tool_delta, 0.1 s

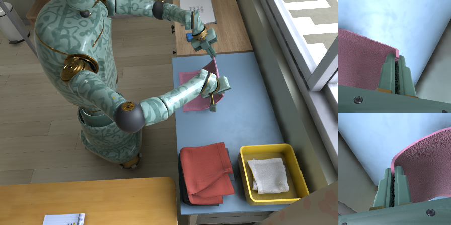R 176 785 615, 44 80 41, -87 50 -4, 3. L 163 783 837, 50 86 -11, 87 -50 3, 3. Base. Camera 1695, -5 83 55, 100 6 0

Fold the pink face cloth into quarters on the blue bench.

R506473505505500498498 L497528508494499500498 B500500500
